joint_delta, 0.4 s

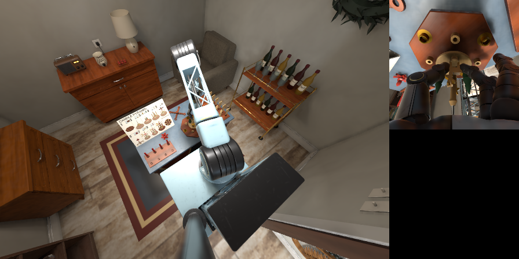R joints 16 71 -14 92 30 41 84, 588 -240 100, -26 21 -94, -68 -74 2, 19, tips 0 -20 175, 30 95 176, 0 22 177, -30 103 173. Torso joints 756. Camera -5 166 1150, 40 -28 -87, -57 -82 0

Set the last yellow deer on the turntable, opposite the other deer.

R501506501496501497499485t500524489i500500500m500460480r500505496
